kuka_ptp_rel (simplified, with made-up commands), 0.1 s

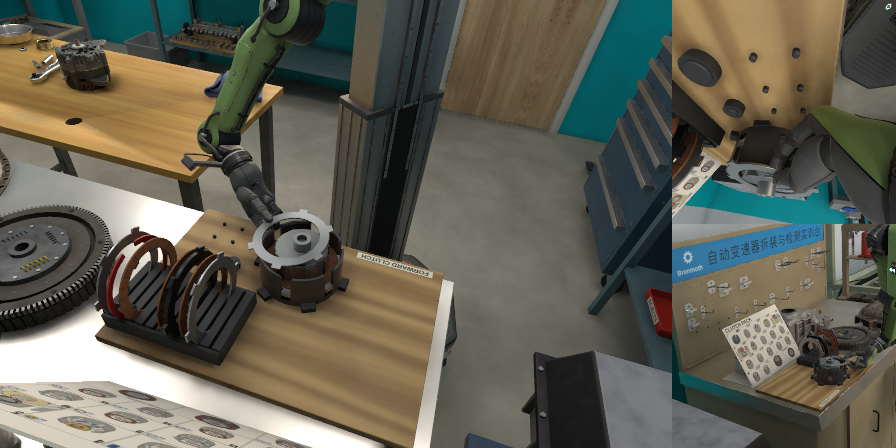R joints -33 28 20 78 -137, 64 -466 86, 98 -10 17, 19 25 -95, 0, tips 14 38 125, 25 50 125, 6 53 124, -10 43 55. Torso joints 923. Base. Camera 594 -754 617, -57 49 -66, 60 80 7

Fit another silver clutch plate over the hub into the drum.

GRIP(1.6)
SET_thumb({thumb_x -0.3, thumb_y -2.0, thumb_z 0.4})
SET_index({index_x 0.1, index_y 1.3, index_z 0.2})
SET_middle({middle_x -0.8, middle_y 2.3, middle_z 0.4})
